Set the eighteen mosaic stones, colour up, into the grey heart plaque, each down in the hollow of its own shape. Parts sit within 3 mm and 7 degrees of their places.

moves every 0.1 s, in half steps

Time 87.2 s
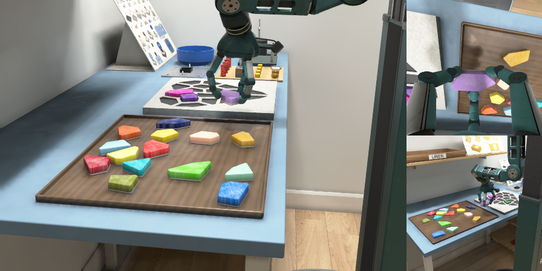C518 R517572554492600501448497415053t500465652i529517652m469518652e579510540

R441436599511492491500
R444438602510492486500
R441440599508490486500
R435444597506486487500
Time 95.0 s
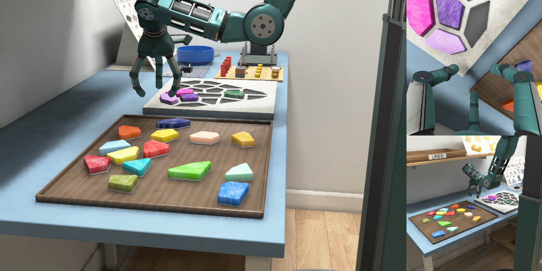C518 R471577578500600507501507400069t500457653i537521652m463521652e535532547

R453492358494448498500
R455498359494448498500
R457502358494450498500
R462506355494452498500
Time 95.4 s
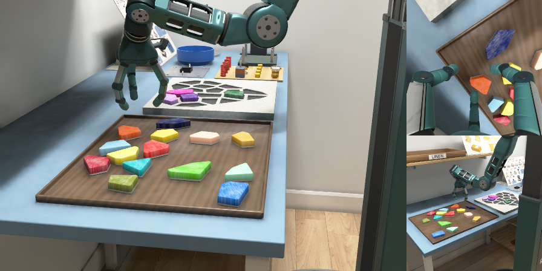C518 R461577547499600504538504407069t500457653i537521652m463521652e533531537

R464510355494452498500
R470516359494456498500
R474522371494460498500
R483520403494470498500
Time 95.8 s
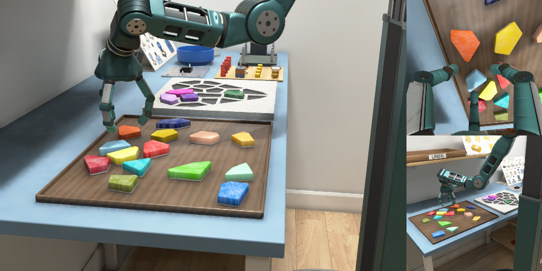C518 R455581518501600501565501424069t500457653i537521652m463521652e529528526

R489516438496482501500
R494510473498492501500
R498504493
hold
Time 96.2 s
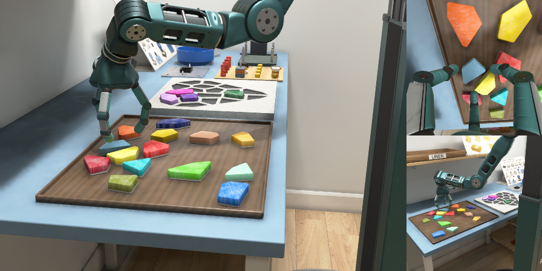C518 R454582512500600500569500428069t500457653i537521652m463521652e528527523

hold
hold
R500514500t500503500i498499500m502499500
R498528501t500505500i496498500m504497500
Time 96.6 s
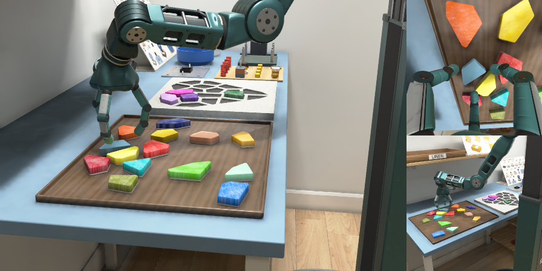C518 R454584512500600500569500428067t500458653i536521652m463521652e528527523

R498532501t500505500
R498530501t500505500i496498500m504497500
R499524502t500505500i496498500m504497500
R500514500t500505500i496498500m504497500
